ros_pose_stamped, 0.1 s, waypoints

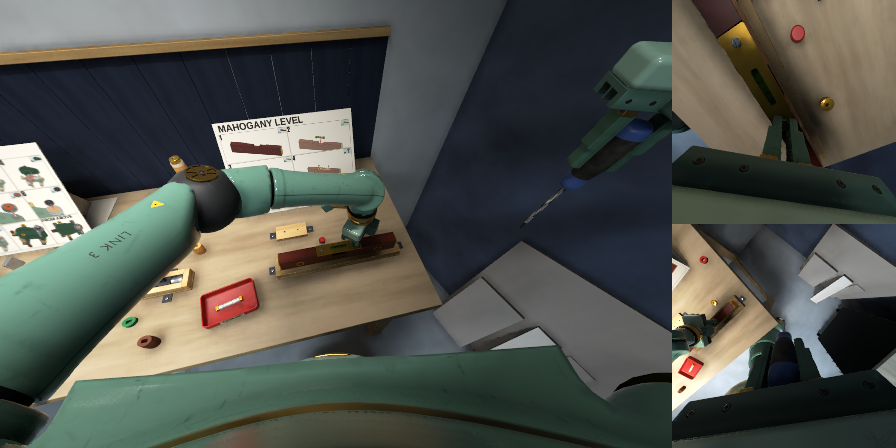R 333 -373 432, 0 -2 -100, -30 -95 2, 29. L 433 -85 82, 0 0 -100, 85 -53 0, 8. Base. Head -4 54. Camera 108 -5 628, 58 -4 -81, -6 -100 0
right_pose: {position: {x: 0.3334, y: -0.3727, z: 0.4320}, orientation: {x: 0.988, y: -0.153, z: 0.003, w: 0.010}}
right_gripper: {position: 0.0293}
left_pose: {position: {x: 0.4335, y: -0.0853, z: 0.0817}, orientation: {x: 0.876, y: 0.482, z: 0.001, w: 0.001}}
left_gripper: {position: 0.0079}
base: {forward: 0.0000, left: 0.0000, turn_left: 0.000}
head: {pan: -0.063, tilt: 0.950}

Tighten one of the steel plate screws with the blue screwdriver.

right_pose: {position: {x: 0.3335, y: -0.3721, z: 0.4326}, orientation: {x: 0.988, y: -0.153, z: 0.003, w: 0.010}}
right_gripper: {position: 0.0000}
left_pose: {position: {x: 0.4337, y: -0.0855, z: 0.0814}, orientation: {x: 0.936, y: 0.352, z: 0.000, w: 0.002}}
left_gripper: {position: 0.0000}
base: {forward: 0.0002, left: -0.0007, turn_left: 0.000}
head: {pan: -0.064, tilt: 0.949}
